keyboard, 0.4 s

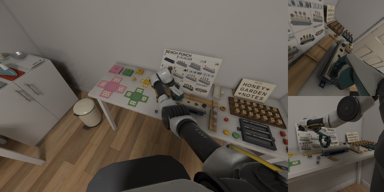R 227 634 513, 0 100 0, 94 0 -34, 21, tips 14 27 124, 25 63 125, 6 63 126, -10 43 56, -22 42 51. Base. Camera 1517, 0 77 64, 100 0 0

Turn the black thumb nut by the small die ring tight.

> q24 z14 thumb 0 -8 0 index 0 8 0 middle 0 8 0 ring 0 -2 3 little 0 -3 4
